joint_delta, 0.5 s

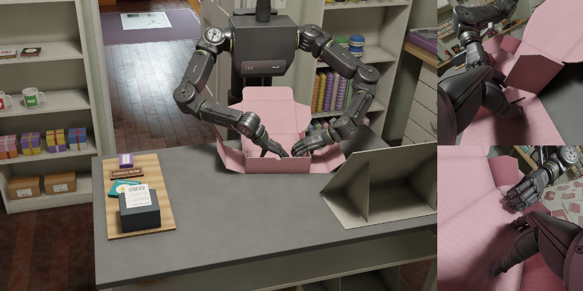R joints 54 30 -67 86 83 -60 -40, 508 -35 13, 1 2 -100, 11 99 2, 81, tips 13 -11 103, 18 89 104, 3 91 105, -10 90 102, -23 88 86. L joints 65 40 -86 78 128 -63 -65, 465 95 21, -32 -20 -93, -2 98 -20, 50, tips 14 -13 105, 17 -73 106, 3 -79 105, -11 -79 102, -24 -83 88. Torso joints 752. Base. Camera 1923 -442 975, -85 12 -52, 13 99 1

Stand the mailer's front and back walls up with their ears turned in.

R503492493488496492502481t500514501i500485501m500487500r500484500l500491504 L495483500459520461497525t496525497i501501500m500500500r500500499l500500500 T499 B500500500
